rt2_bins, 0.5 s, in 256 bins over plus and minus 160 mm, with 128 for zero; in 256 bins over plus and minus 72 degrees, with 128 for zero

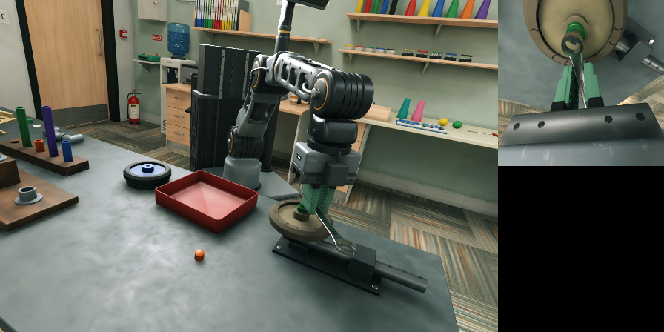R 582 -106 135, 1 0 -100, 23 97 0, 12. Base. Camera 906 -418 366, -82 43 -38, 42 90 11

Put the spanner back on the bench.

0 105 80 141 128 128 111 255 128 128 128
